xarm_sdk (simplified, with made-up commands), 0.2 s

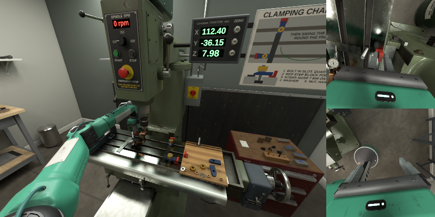R 393 -423 380, 0 0 -100, 0 -100 0, 110. L 673 635 22, 0 0 -100, 97 25 0, 19. Base. Head 32 24. Camera 133 49 552, 77 48 -41, 53 -85 0
right.set_servo_cartesian([392.5, -422.8, 380.3, -180.0, 0.1, 0.0])
right.set_gripper_position(850)
left.set_servo_cartesian([672.5, 634.7, 21.5, 180.0, -0.1, 104.2])
left.set_gripper_position(146)
base.move(0.0, 0.0, 0.0)
head.move(32.0, 23.9)

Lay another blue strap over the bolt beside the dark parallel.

right.set_servo_cartesian([392.7, -422.5, 380.4, -180.0, 0.1, 0.0])
left.set_servo_cartesian([671.6, 635.0, 44.2, 180.0, -0.1, 104.3])
base.move(0.0, 0.2, 0.0)
